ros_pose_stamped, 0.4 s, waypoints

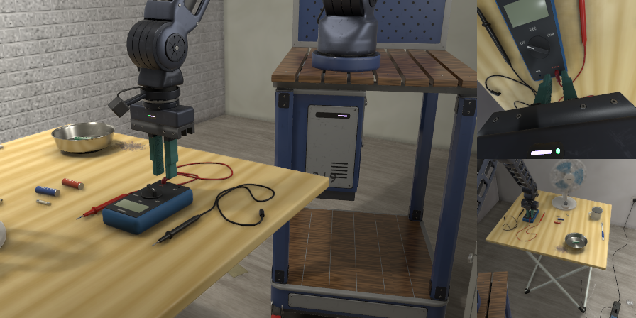R 862 -401 60, 0 0 -100, -38 -93 0, 20. Camera 1673 -101 387, -92 -18 -34, -19 98 -1
pose: {position: {x: 0.8621, y: -0.4009, z: 0.0597}, orientation: {x: 0.981, y: -0.194, z: -0.001, w: 0.002}}
gripper: {position: 0.0202}

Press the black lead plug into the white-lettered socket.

pose: {position: {x: 0.8681, y: -0.3794, z: 0.0847}, orientation: {x: 0.908, y: -0.419, z: -0.001, w: 0.001}}
